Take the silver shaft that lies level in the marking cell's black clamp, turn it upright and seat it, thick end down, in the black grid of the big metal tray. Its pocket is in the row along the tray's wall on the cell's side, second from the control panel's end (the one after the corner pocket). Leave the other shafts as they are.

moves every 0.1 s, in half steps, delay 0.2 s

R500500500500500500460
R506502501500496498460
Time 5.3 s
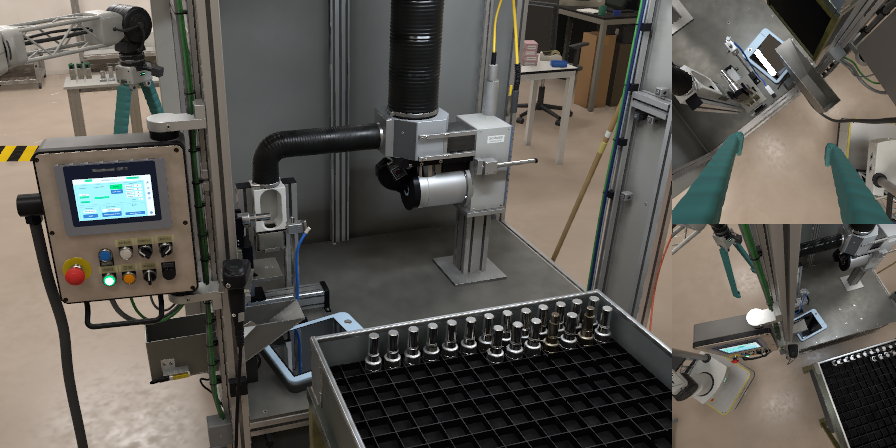C525 R367675700500600500452500412190e290583598

R515506506499492494460
R526510512499486492500
R535514516498482488500
R546518519497476484460
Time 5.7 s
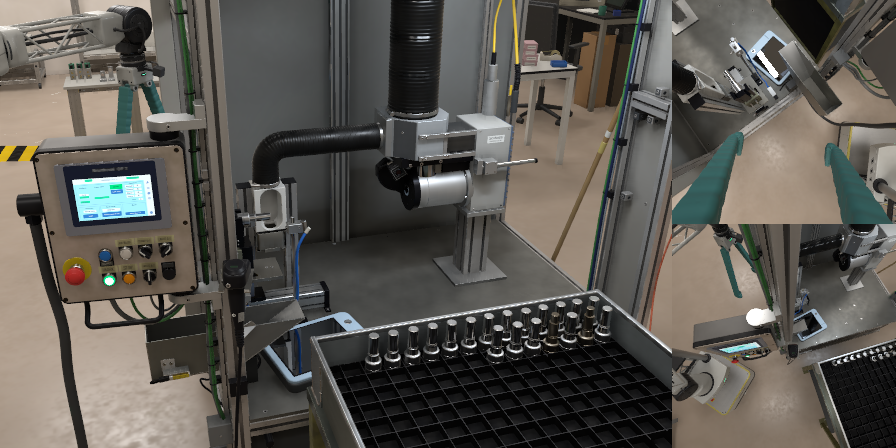C525 R370676702503600499458501409185e290584600

R554520521497472480460
R563524526499470480460
R566526530501468480460
R572528531503468479460
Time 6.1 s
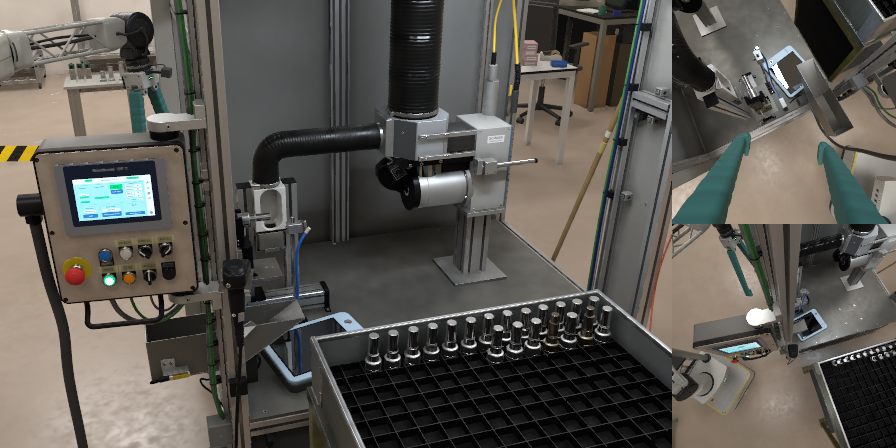C525 R380680706513599499474502404154e291586603

R577530534505468479460
R583532535507466479460
R589534538507466481460
R594536539510468484460
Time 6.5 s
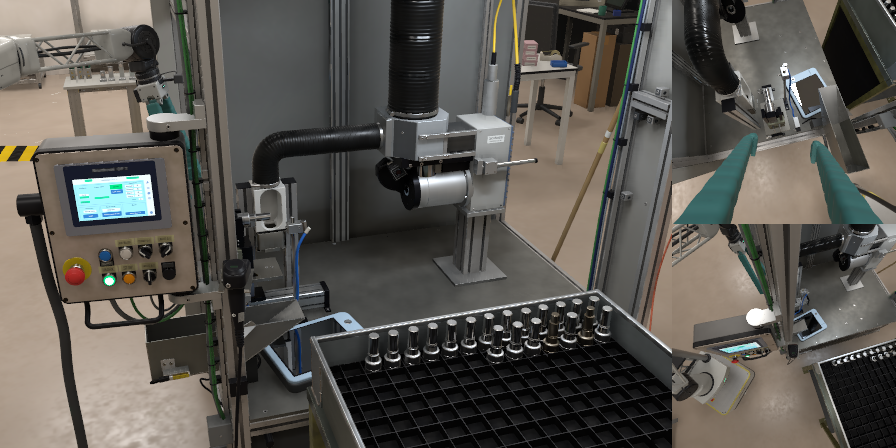C525 R398687713527596505501505400118e293587604

R596542539508472488460
R593538535509476490460
R591538535506480497460
R580532529504488501460
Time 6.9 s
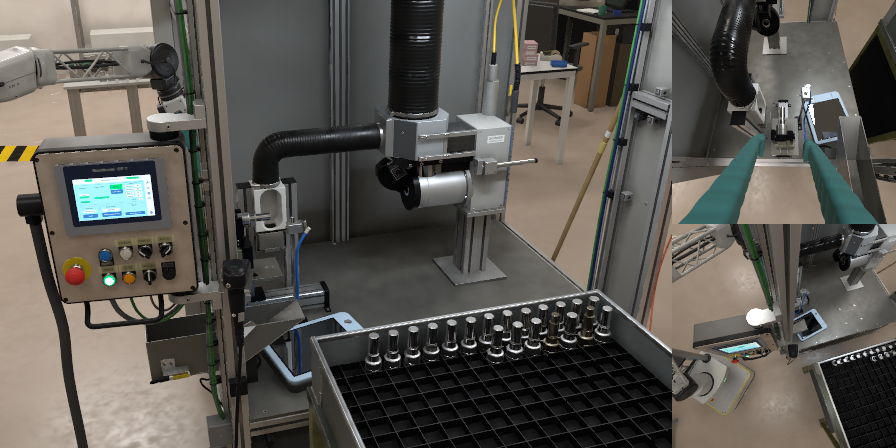C525 R418696722531594515523508403082e303592607

R569530525503494504463
R552520518501496504500
R539516514501498504500
R522510509500500502500
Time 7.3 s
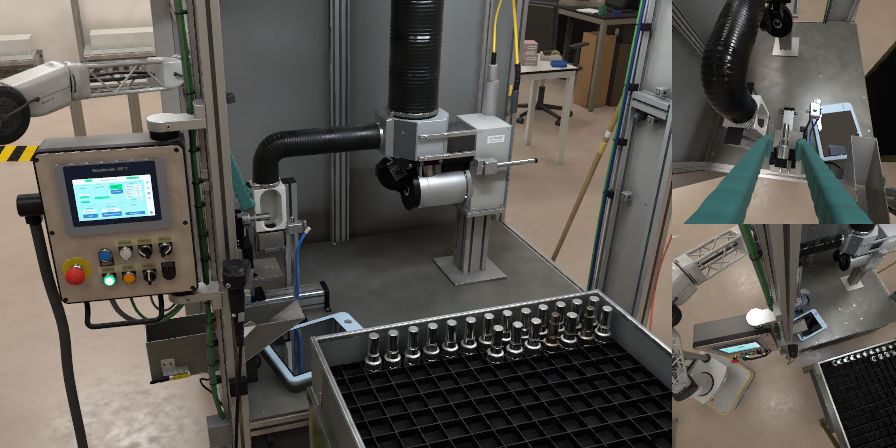C525 R433702727526595518529510405046e317603615

R509502503
hold
hold
R500502500
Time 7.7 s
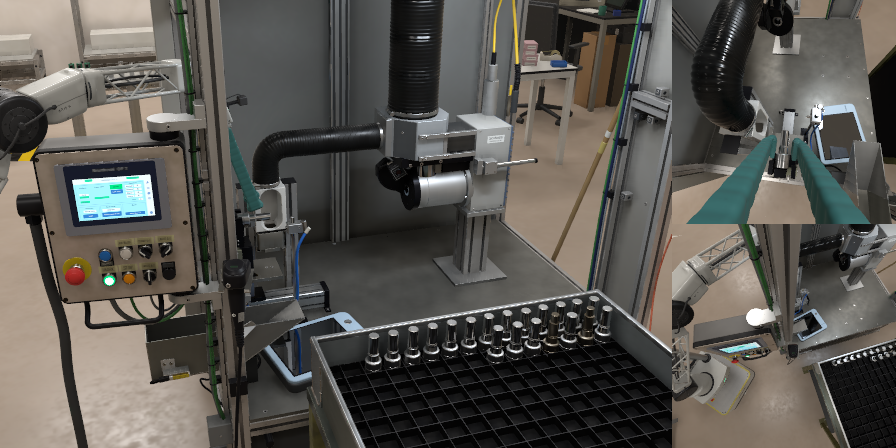C525 R436703728525595517528510405036e321607617

R504514501
R507528505
R511538506
R511542506
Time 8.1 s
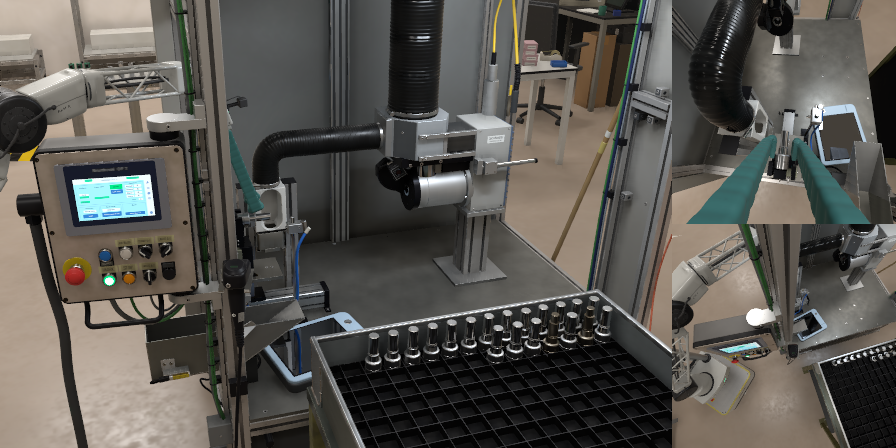C525 R437707729525595518528510405036e321607617

R511540506
R509532505
R507522503
R505514503
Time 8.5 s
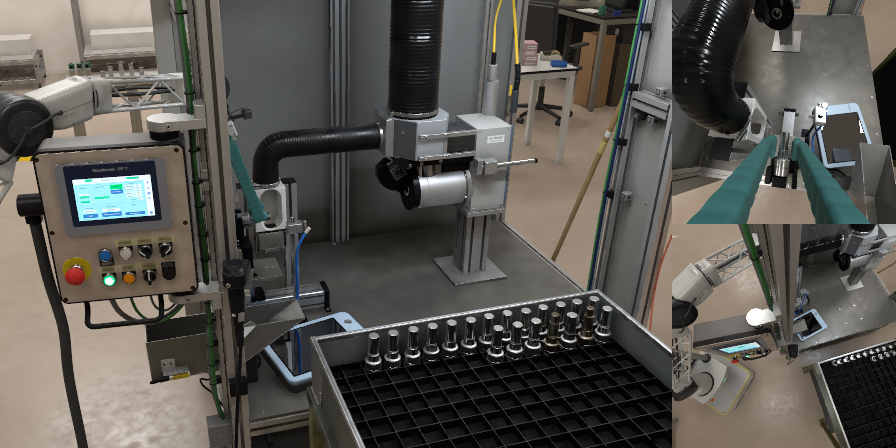C525 R439715730525595517528510405036e323610619

R500508502
hold
R500498498
R500498498500500500464
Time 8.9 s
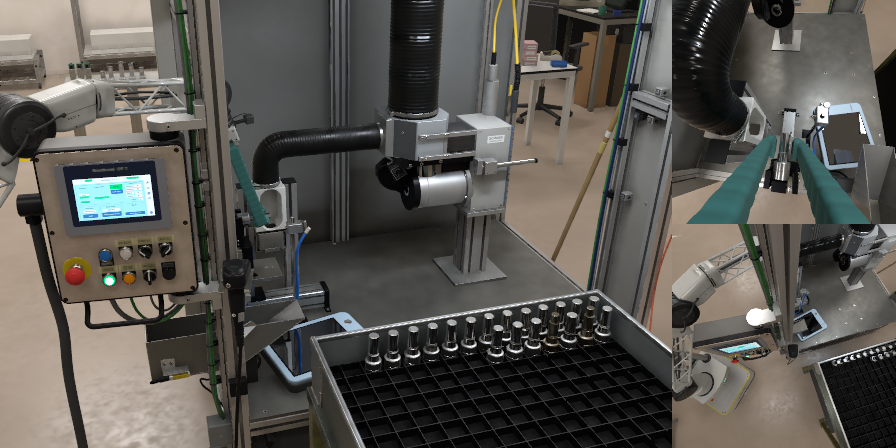C525 R439717731525595518528510405036e324610619

hold
hold
hold
hold
hold
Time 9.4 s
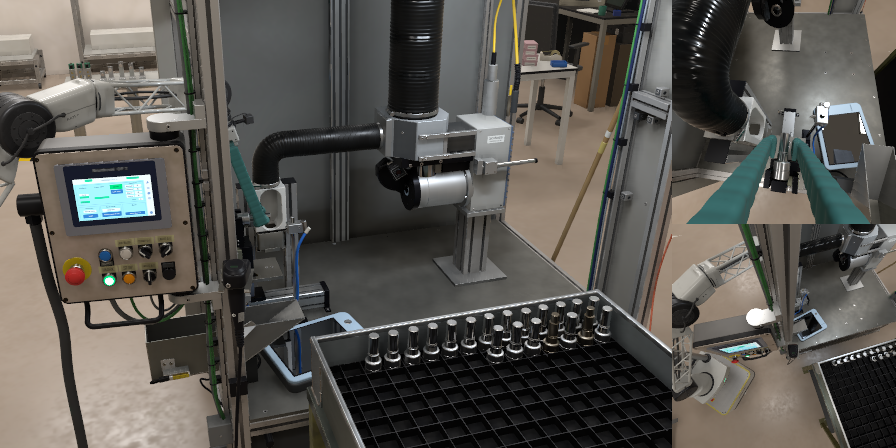C525 R440717731525595518528510405033e324610619

hold
hold
hold
hold
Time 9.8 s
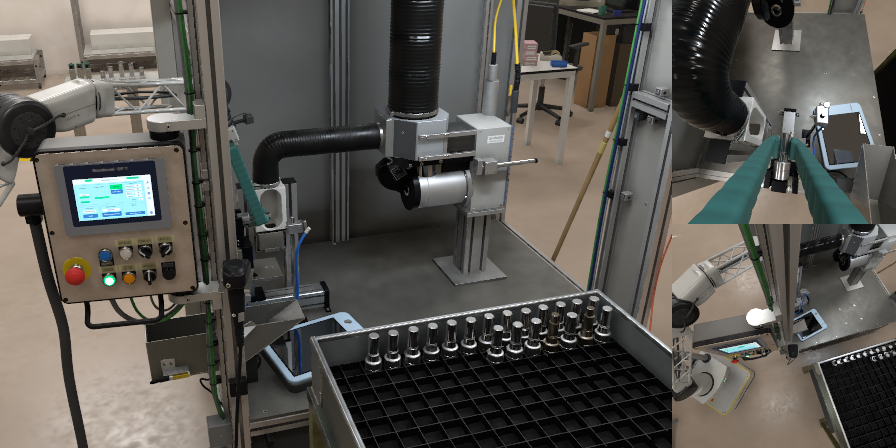C525 R439717731525595518528510405023e324610620

hold
hold
R500498498
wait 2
R500492498
R500484498
R500470498
R500460498
R500446500502500500500
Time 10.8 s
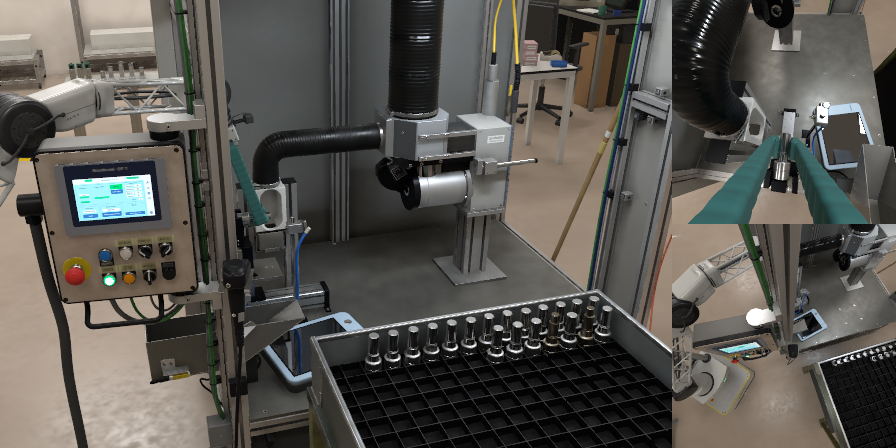C525 R440716731526595518528510405023e323610619

R498438498502500498500
R487436494502502489500
R474444492505502483500
R468450491507502481500
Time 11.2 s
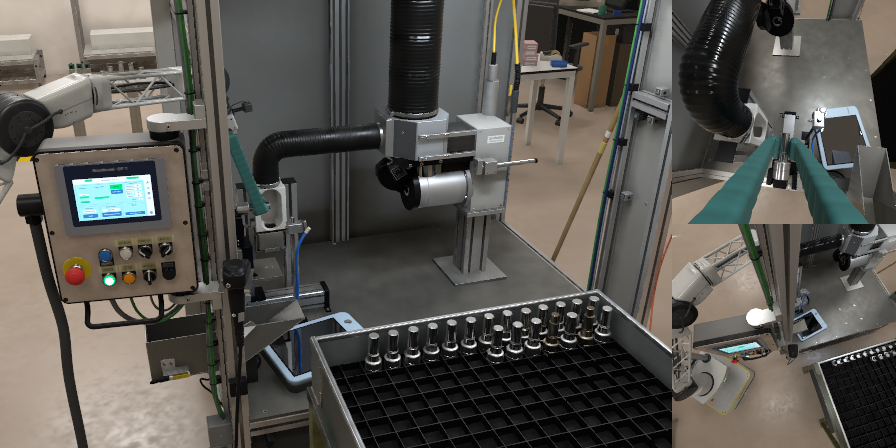C525 R440705730527594518529510405023e320606617

R470462491506502485500
R483482493
R493492497498500500500
hold
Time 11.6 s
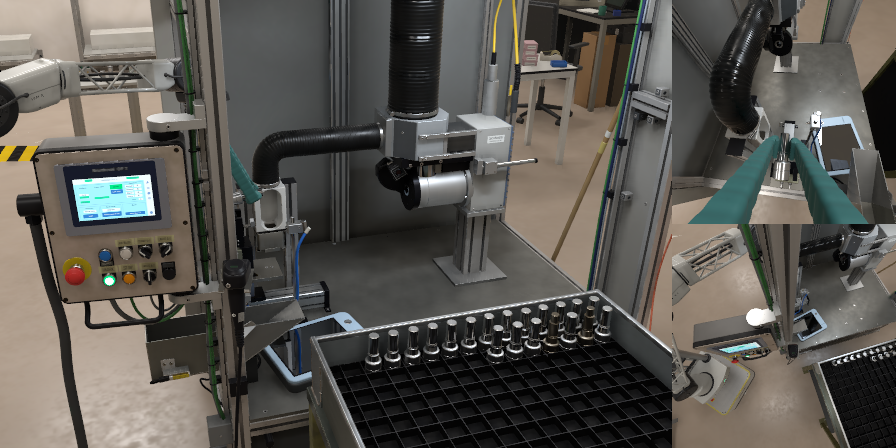C525 R434697729540589522528511405023e307595609

hold
hold
hold
R496496499
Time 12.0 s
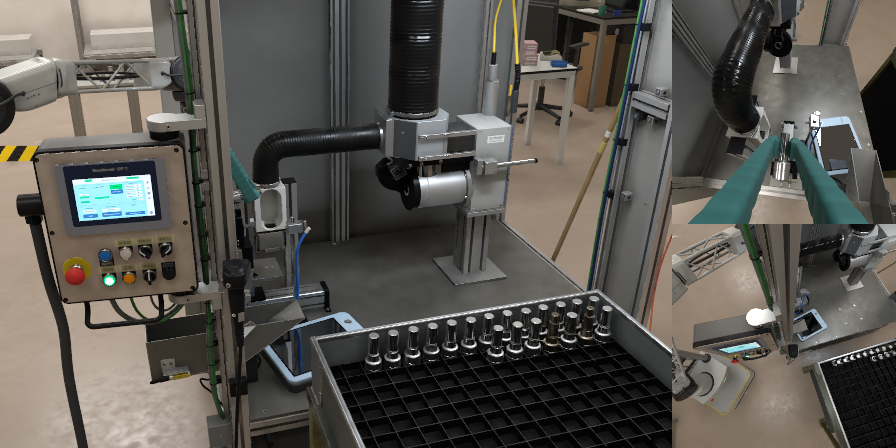C525 R434697729539589521528510405023e308596610

hold
hold
hold
R491484481504496499500
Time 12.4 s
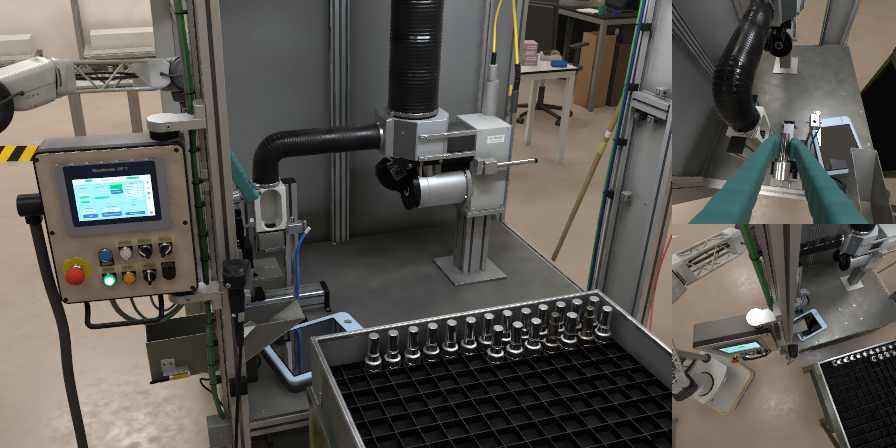C525 R434697729539589521528510405023e307595609

R483468460506492497500
R474444440507490495500
R465432427508488497500
R463430425506488499500
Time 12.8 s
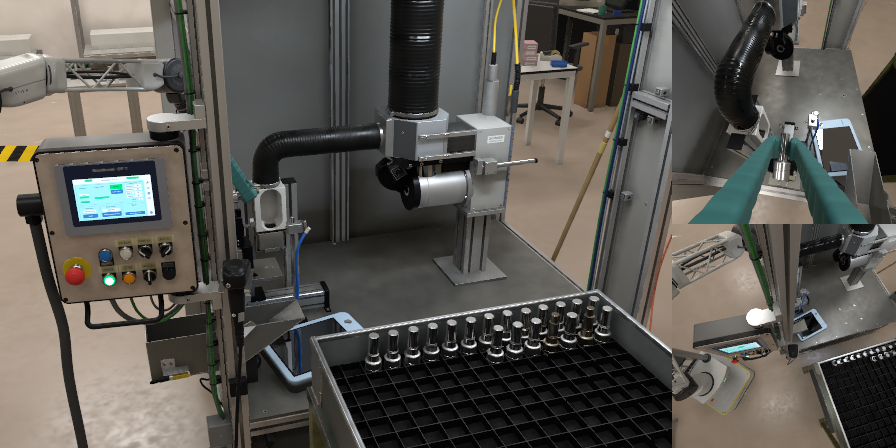C525 R431692722542587527533513407023e301588599

R463422423502488500500
R463416425498490500500
R461416427498492500500
R460416430496494501500
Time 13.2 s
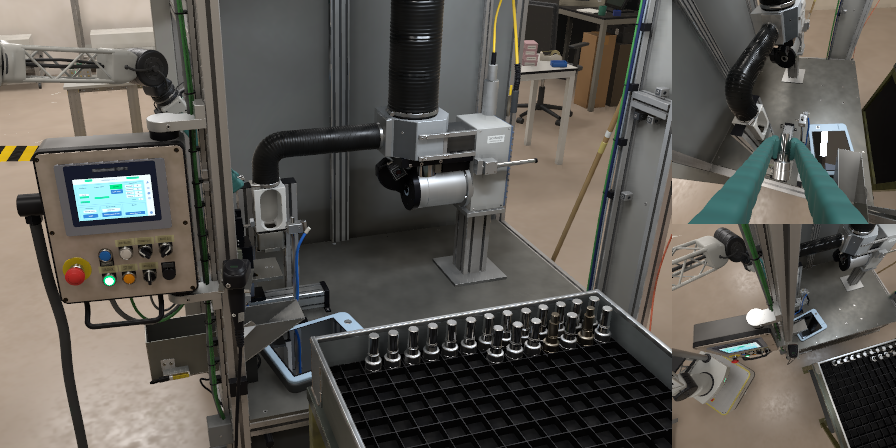C525 R423676706541585534542516411023e288577580

R460412432496494501500
R461412436494496501500
R461410436494496501500
R461408438492496501500
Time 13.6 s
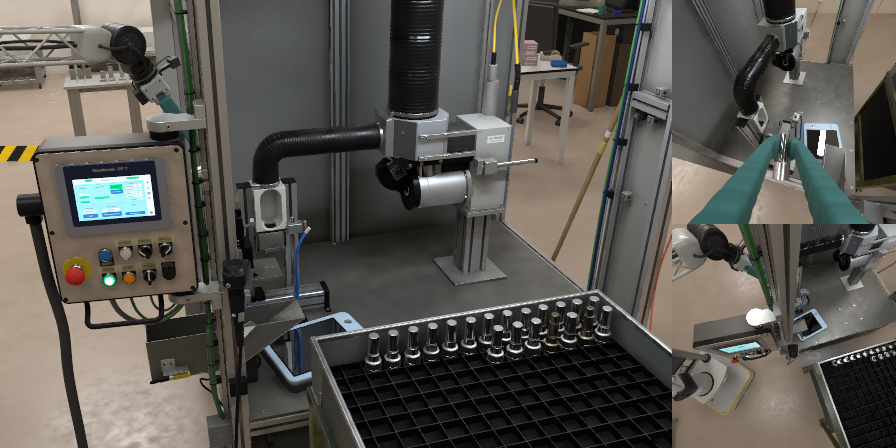C525 R415659692540585535546514412023e278571568

R461408438492498503500
R461410438492498503500
R461408438492498501500
R461410438492498501500
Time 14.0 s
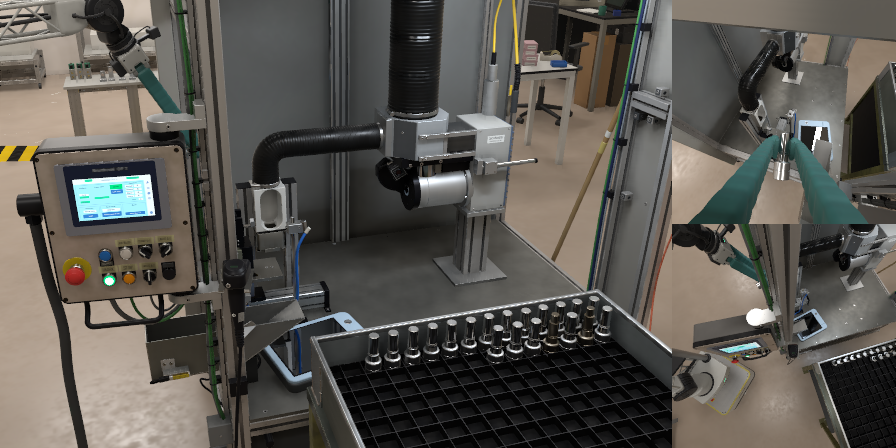C525 R406640678538587532548511413023e271568560

R463410437492498501500
R465412435492498501500
R464410433492500501500
R466412431494500501500
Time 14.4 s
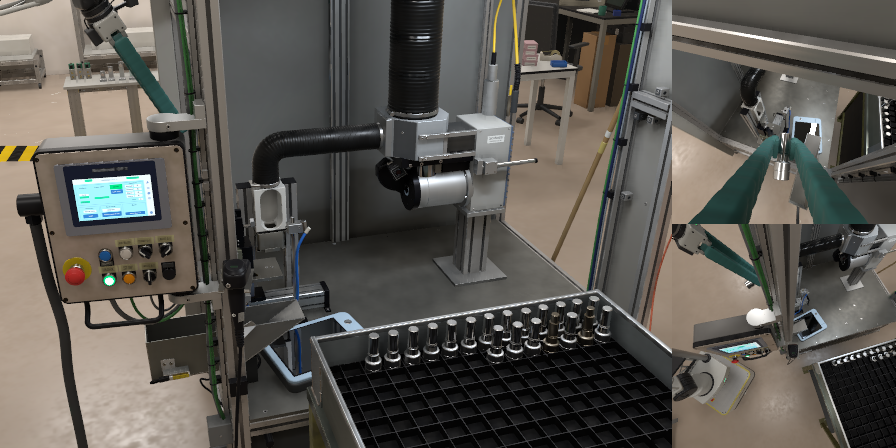C525 R398621665537588529550507414023e265566554

R466414431494500501500
R468416428
R467416424494500503500
R472418419
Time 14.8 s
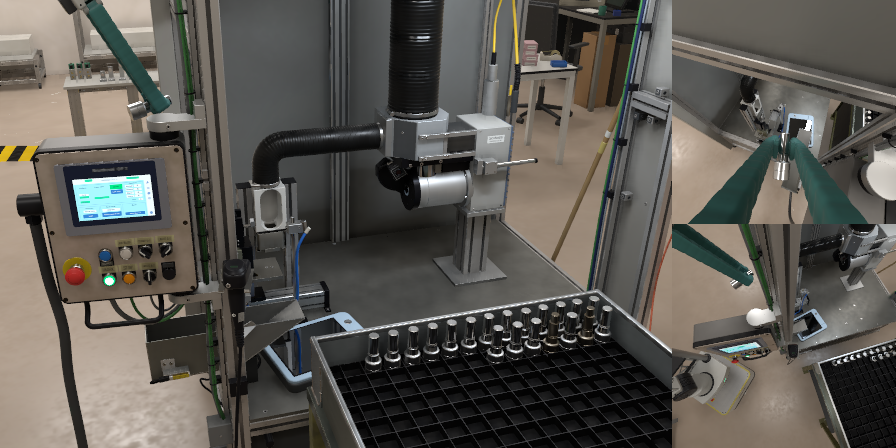C525 R391603650537589527551505414023e261565549

R478424418496500501500
R483430410498500500500
R490438404498500500500
R503448396
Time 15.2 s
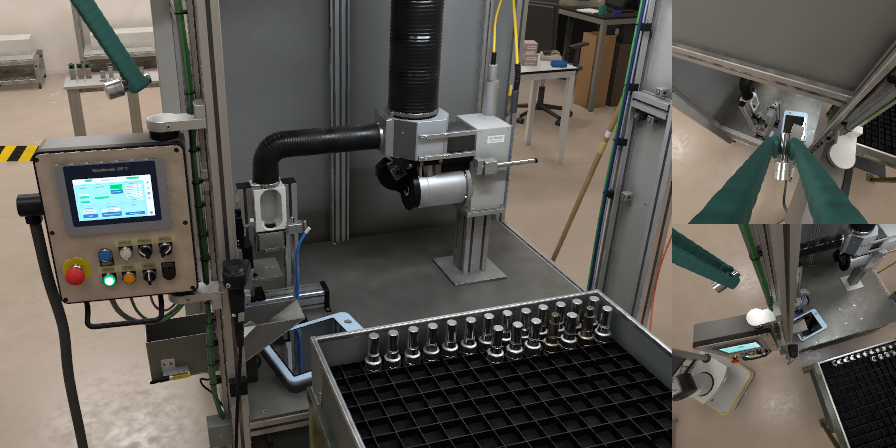C525 R386587633536589527552504415023e258565545

R515460394496500499500
R527472392
R532482391
R543492391494502499500
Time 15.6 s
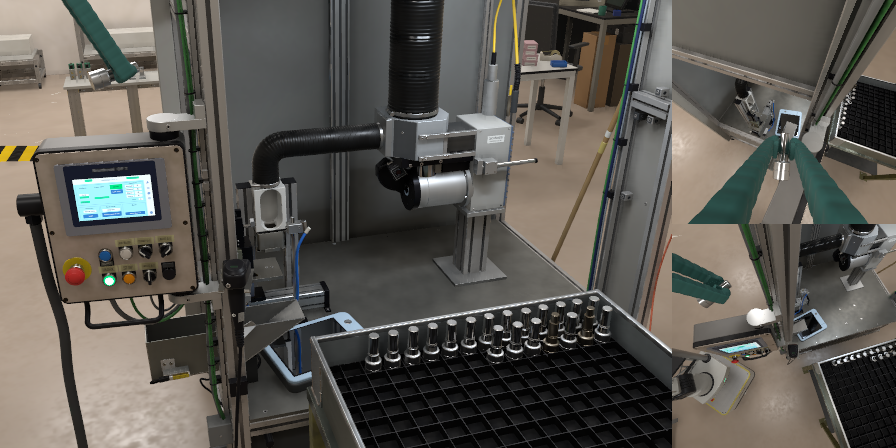C525 R388579611536589528553505415023e257564540

R547500395494500499500
R556516401
R563528406495500497500
R572540419497500494500
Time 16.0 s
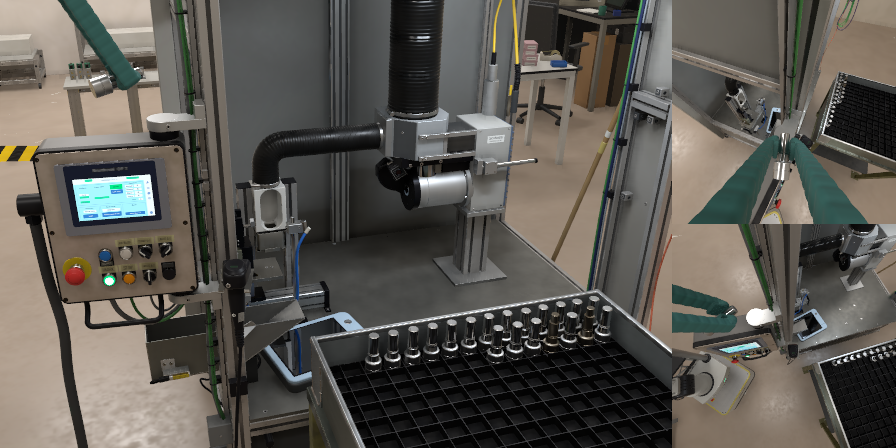C525 R398579589537589528554504416023e260565537

R575548429499500494500
R580560442499500494500
R581566452499500492500
R581570462500500490500
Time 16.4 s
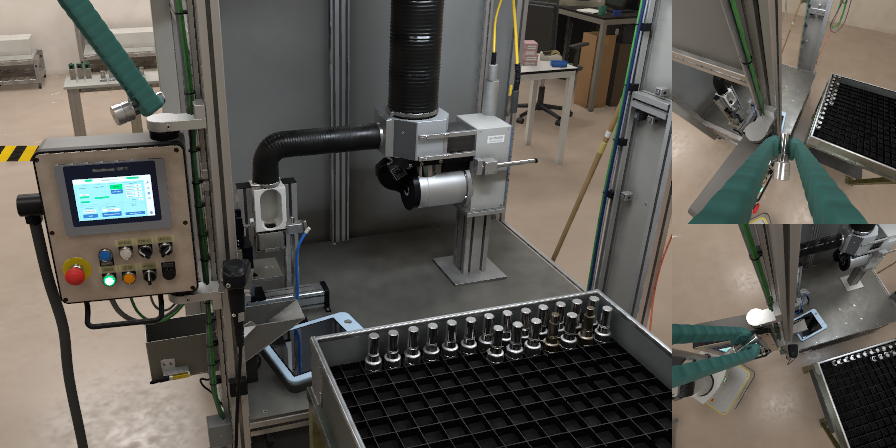C525 R414590574539587531556504417023e262565534

R582572468500500490500
R579576477503498491500
R578578483503498491500
R581580484503500491500
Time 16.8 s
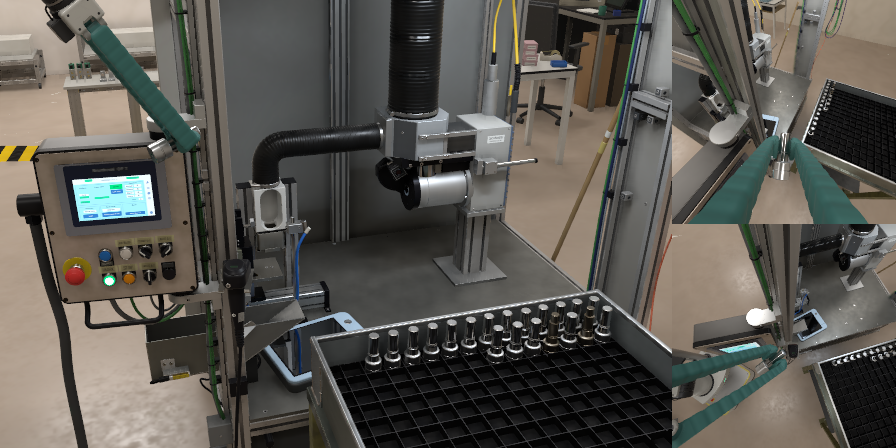C525 R431605567544583534558503419023e264565533

R579580487503500491500
R579582489503498491500
R579580487503498491500
R579580487503498493500
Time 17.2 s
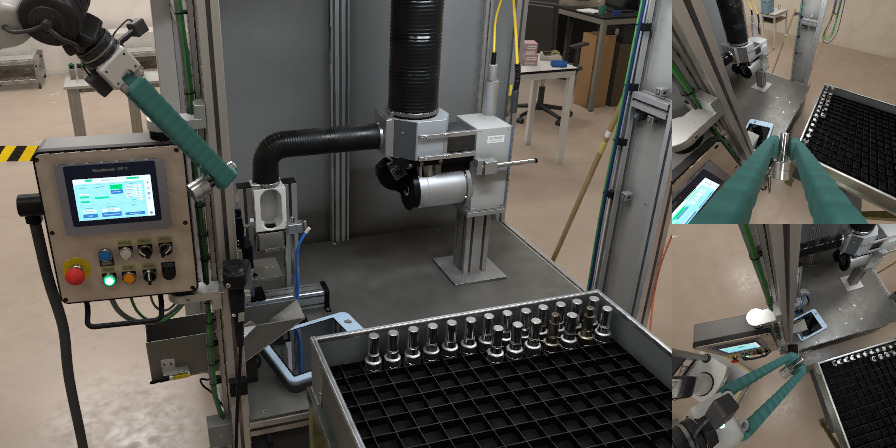C525 R448623565549578538560502420023e270566531

R579582489505498493500
R580582491505500491500
R579582489505500491500
R577582489503498493500
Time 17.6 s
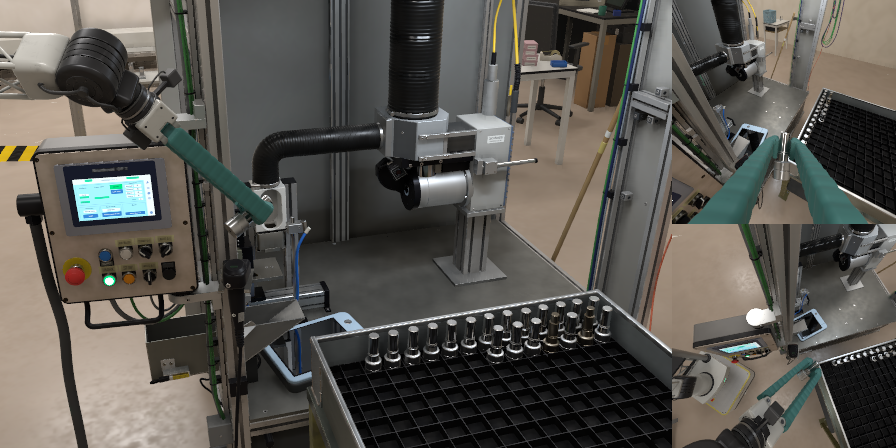C525 R465640563553573543562501422023e281568529

R577584489503498493500
R578584491505498493500
R578582491505498493500
R578584491503498493500
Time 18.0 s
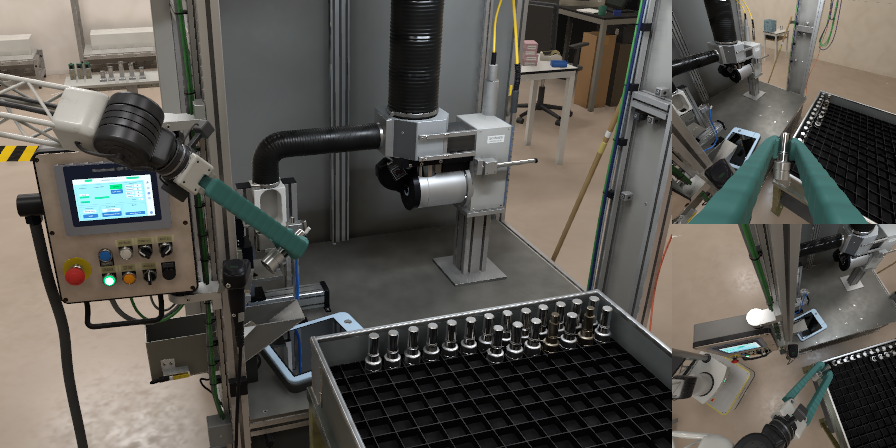C525 R481658561556569547564501423023e295572526

R578584493505500493500
R578582493505500493500
R578584491505498493500
R574578492505498493500
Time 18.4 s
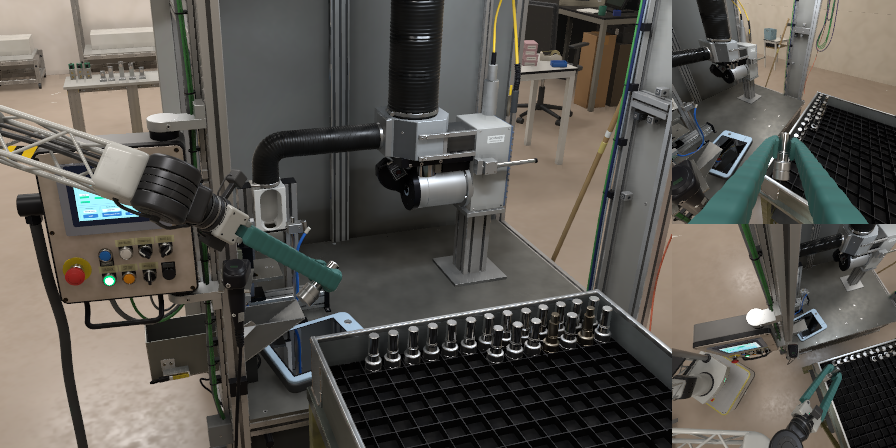C525 R498675559558564550565500424023e312579523

R566570493505498495500
R552556495503500495500
R540542495501500496500
R520520499
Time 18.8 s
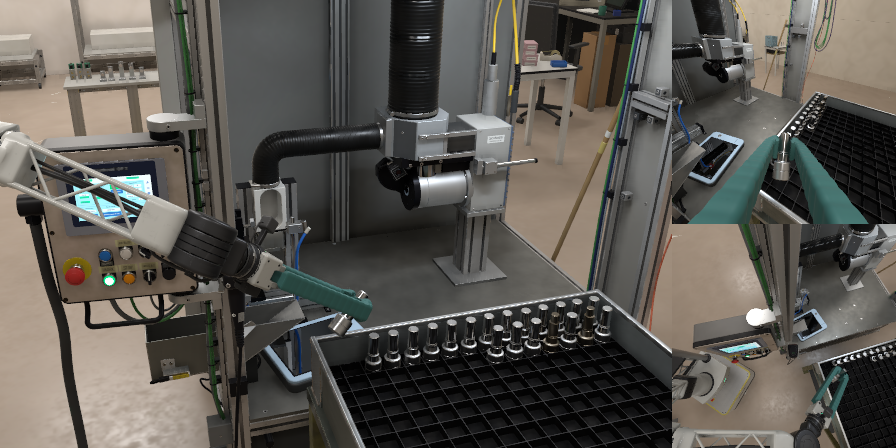C525 R511691557560560554566501425023e328587519

R506506501
hold
hold
hold
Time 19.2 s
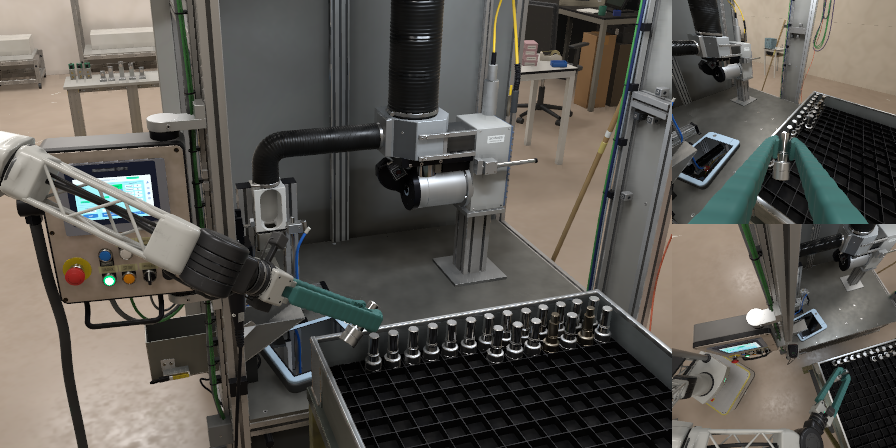C525 R514694557561559553566500425023e330588519

hold
hold
R500496500
hold
R500496500
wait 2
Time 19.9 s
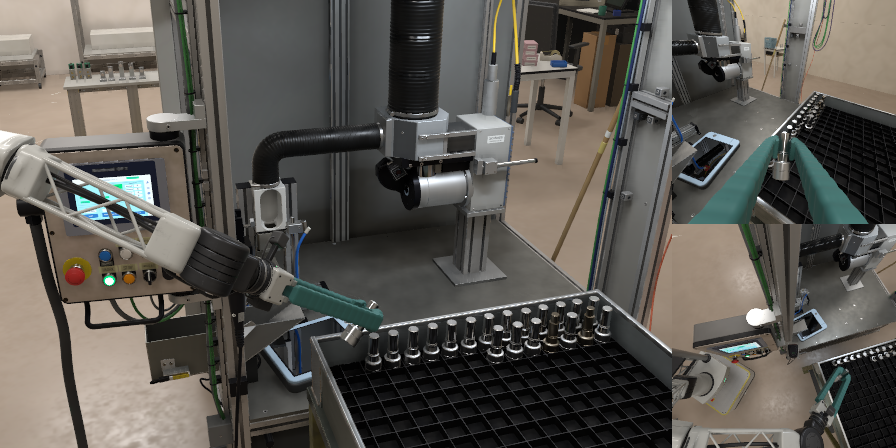C525 R514693557560559554566500425023e330589519

R493514497
R489532494
R486550490
R482560491
R483564493
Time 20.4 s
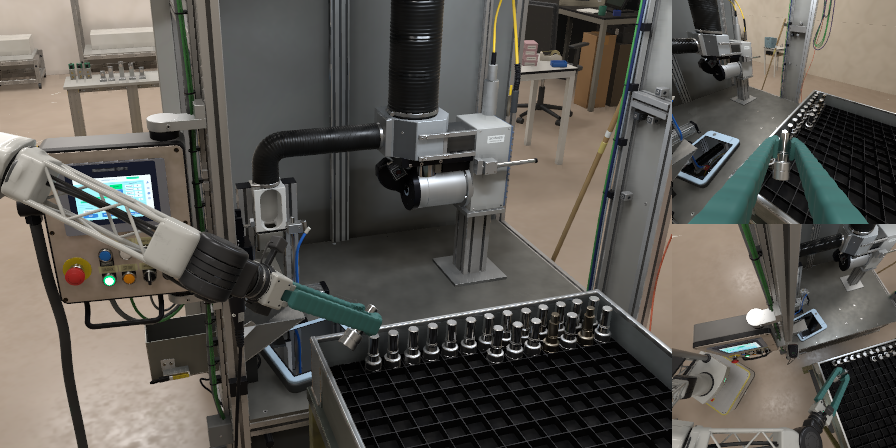C525 R514697557561559554566500425023e331589519

R485558492
R491546493
R493532495
R491506495497500505500
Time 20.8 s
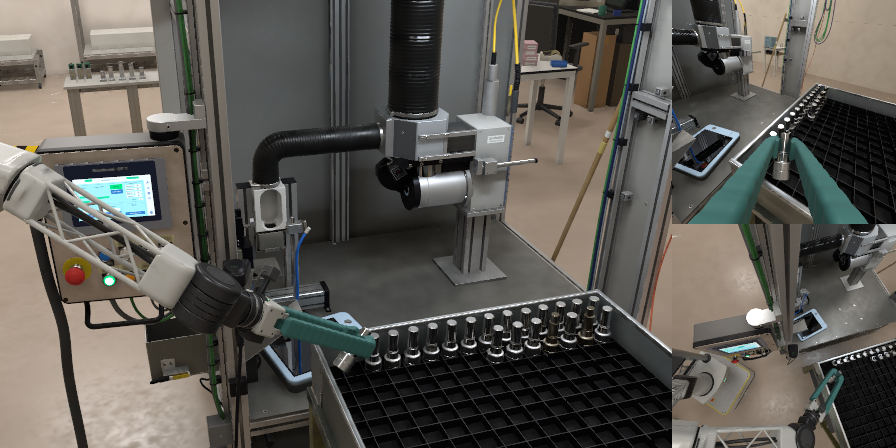C525 R510711555561558554566500425023e334591517

R487482494497500505500
R482472491495500505500
R480474487495500505500
R479474485497502505500
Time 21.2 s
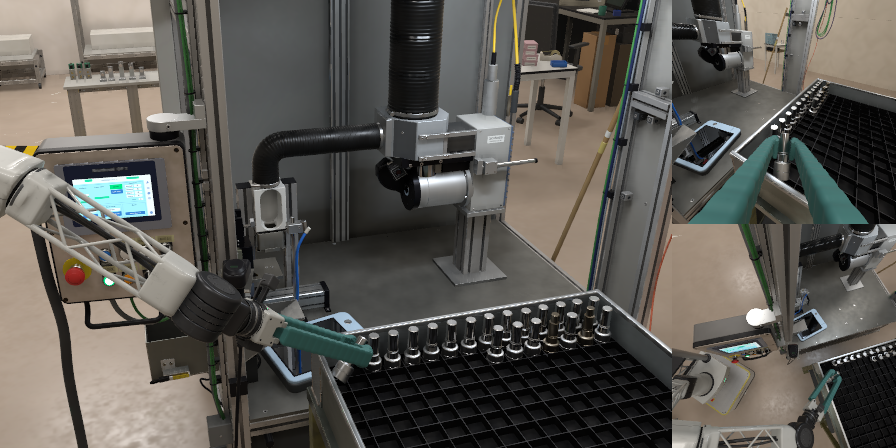C525 R509713554560560553567500426023e333590517

R481478485497502507500
R479480485497500505500
R479480483495500505500
R479482481497500505500
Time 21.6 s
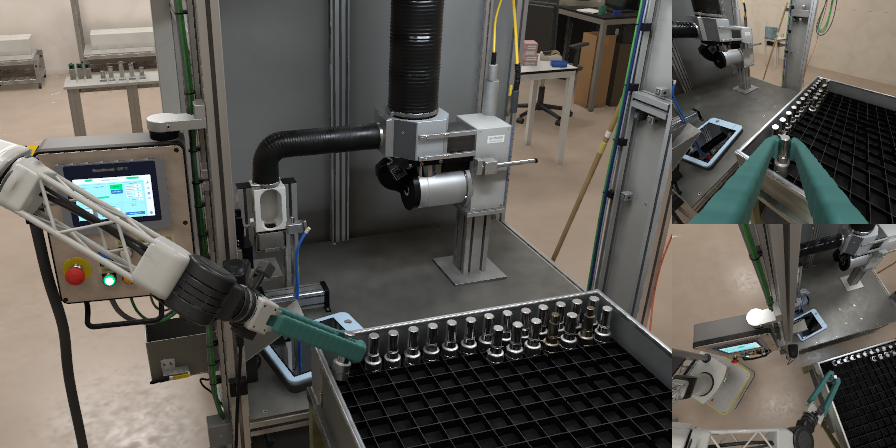C525 R505709552558563551566500425022e329588518

R479486483497498505500
R491492495498492502500
R502496512500486500500
R512502524502478500500
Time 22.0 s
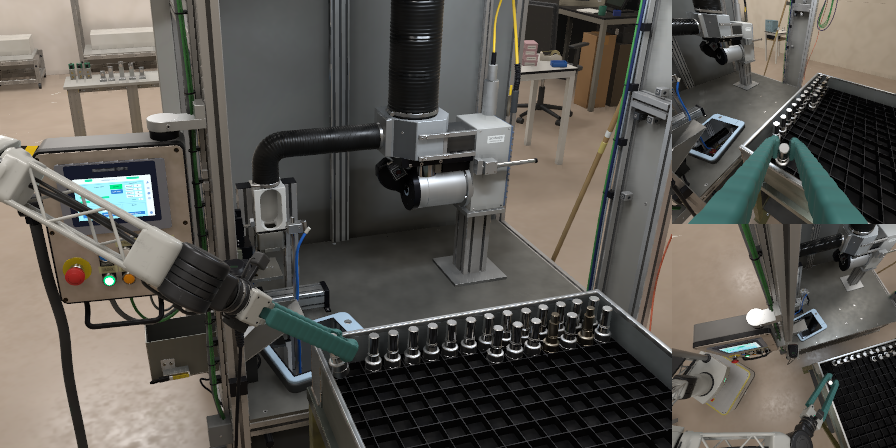C525 R501705548555567550567500426021e326586517

R515502530502474498500
R518504534504470497500
R518504537505466495500
R518510537505464495500
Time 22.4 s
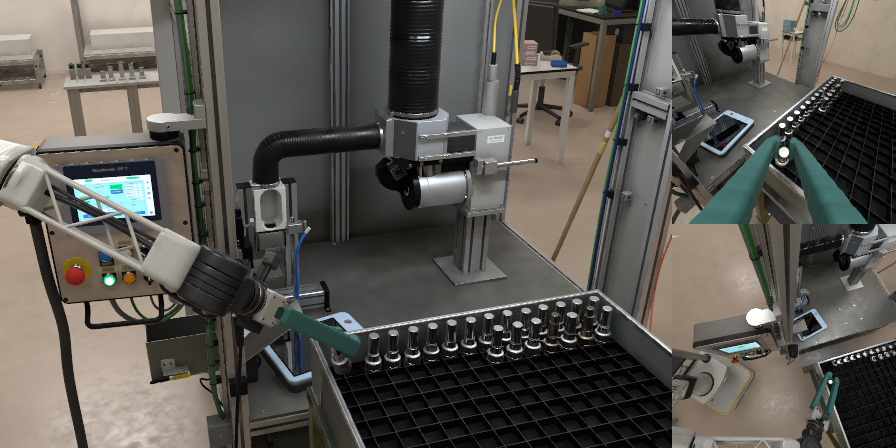C525 R503706553546567559578500438019e338594514

R517512542505464495500
R515516540506466497500
R512520536508470497500
R507524531508474497500
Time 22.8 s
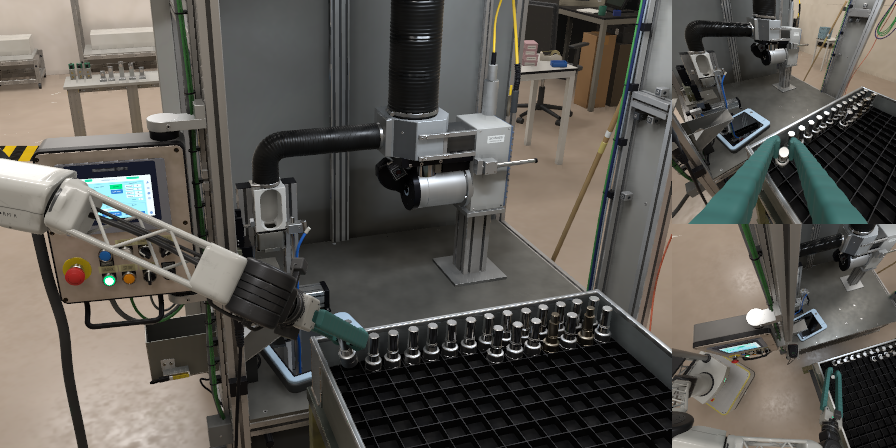C525 R507709562529565570592501461019e356608511

R502524526506480497500
R501524520504484497500
R498518512504488497500
R499510506
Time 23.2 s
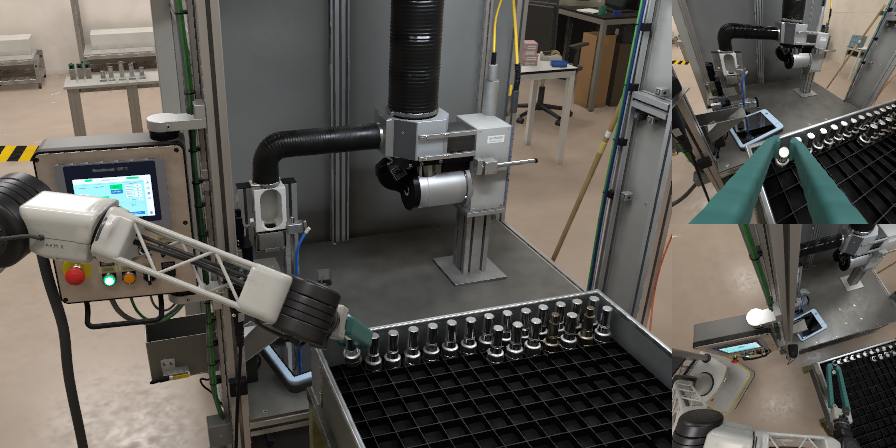C525 R508714568517563576598501478019e368620510

hold
hold
R501498496492500501500
R505500493484500503500
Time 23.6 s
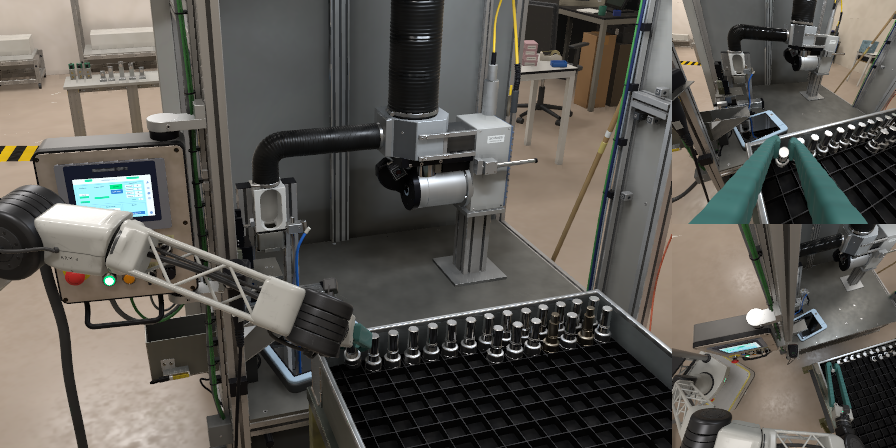C525 R508717569514561578598500482019e370622510

R507500491476500504500
R509500490474500504500
R511502490472500505500
R512504488470500505500
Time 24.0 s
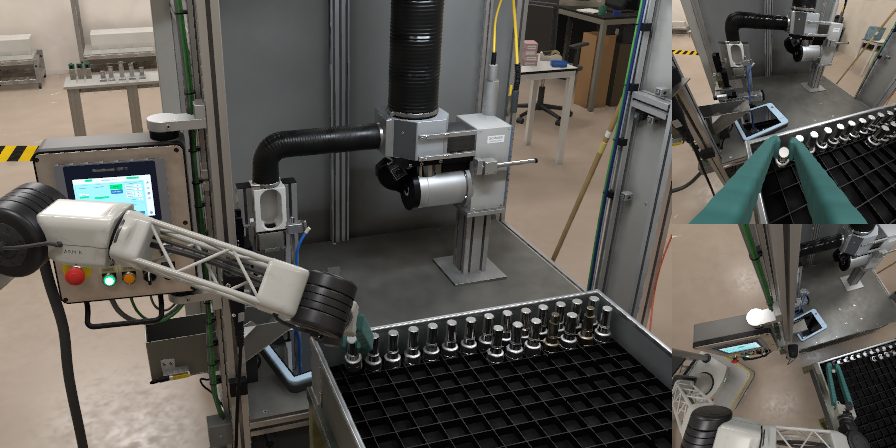C525 R509717568512571569598500482019e371622515

R512504488474502504500
R511502490478502502500
R507502491484500501500
R503500495486500502500
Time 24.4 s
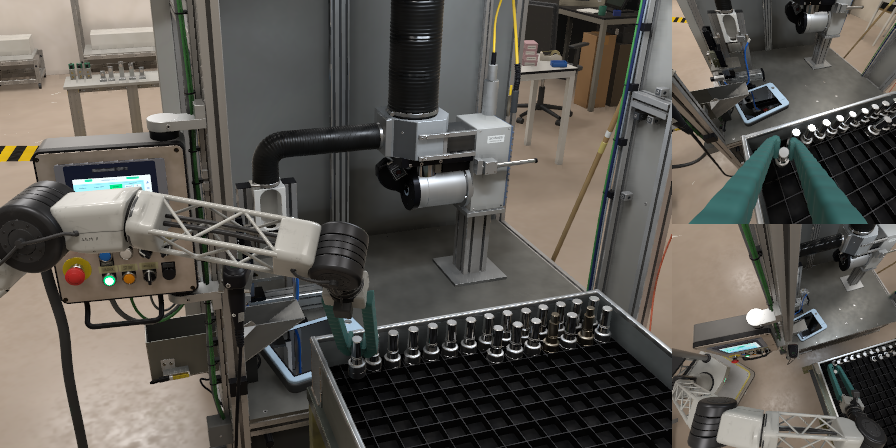C525 R512719565509584553598501482019e374625522

hold
R500496500
R500496498
hold
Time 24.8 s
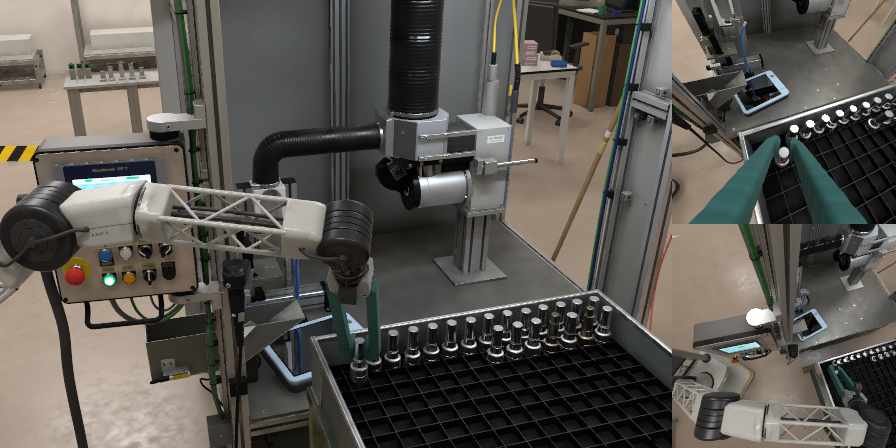C525 R512719565508588546598500482019e375626524

hold
R498502500
R498506500
R498508500
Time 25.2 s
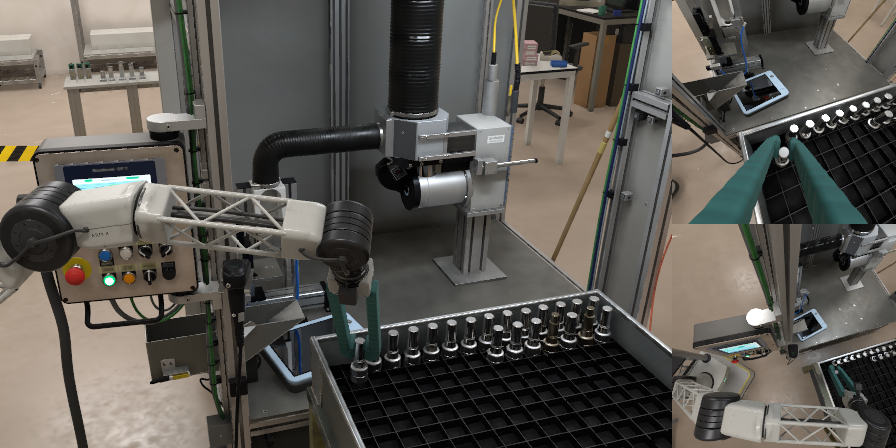C525 R512720564508588547598500482019e375626524

R500508498
R500508498
R498508498
R498508500
